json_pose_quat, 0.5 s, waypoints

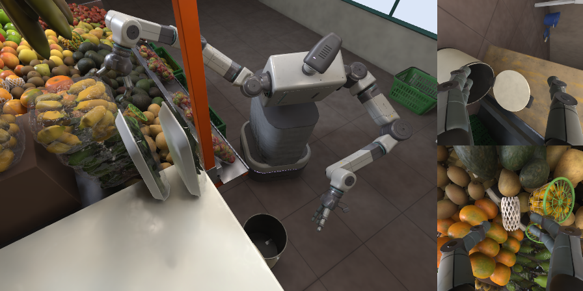R 371 -840 1114, 36 -47 -81, 26 88 -40, 67, tips 0 -43 146, 12 41 146, -12 41 146. L 782 -66 600, 58 -55 -60, 51 -32 80, 126, tips 0 75 146, 12 -74 147, -12 -74 147. Camera 1115 -508 1674, -62 4 -79, 12 99 -4
{"right": {"position": [0.371, -0.840, 1.114], "rotation": [0.209, 0.086, 0.947, -0.229], "gripper": 0.067, "thumb": [0.000, -0.043, 0.146], "index": [0.012, 0.041, 0.146], "middle": [-0.012, 0.041, 0.146]}, "left": {"position": [0.782, -0.066, 0.600], "rotation": [0.423, 0.799, 0.401, 0.151], "gripper": 0.126, "thumb": [0.000, 0.075, 0.146], "index": [0.012, -0.074, 0.147], "middle": [-0.012, -0.074, 0.147]}}

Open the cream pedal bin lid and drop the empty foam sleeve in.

{"right": {"position": [0.410, -0.876, 1.060], "rotation": [0.235, 0.061, 0.945, -0.220], "gripper": 0.055, "thumb": [0.000, -0.035, 0.146], "index": [0.012, 0.035, 0.146], "middle": [-0.012, 0.035, 0.146]}, "left": {"position": [0.782, -0.067, 0.601], "rotation": [0.422, 0.799, 0.401, 0.150]}}
